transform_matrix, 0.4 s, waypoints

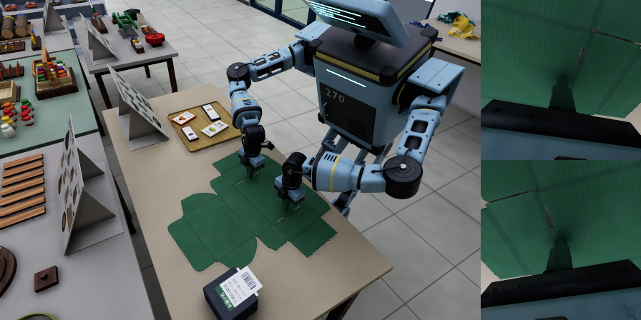R 501 -116 23, 8 0 -100, 1 100 1, 0. L 504 100 25, 8 1 -100, 1 100 1, 0. Base. Camera 1051 528 888, -45 -58 -68, -79 62 -1
right matrix: -0.997 0.007 0.077 0.501 0.007 1.000 0.005 -0.116 -0.077 0.005 -0.997 0.023; gripper: 0.000
left matrix: -0.997 0.007 0.080 0.504 0.008 1.000 0.005 0.100 -0.080 0.006 -0.997 0.025; gripper: 0.000
base: 0.000 0.000 0.000

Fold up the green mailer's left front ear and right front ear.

right matrix: -0.997 0.006 0.083 0.457 0.007 1.000 0.005 -0.163 -0.083 0.006 -0.997 0.070
left matrix: -0.996 0.008 0.084 0.460 0.008 1.000 0.004 0.146 -0.084 0.005 -0.996 0.071
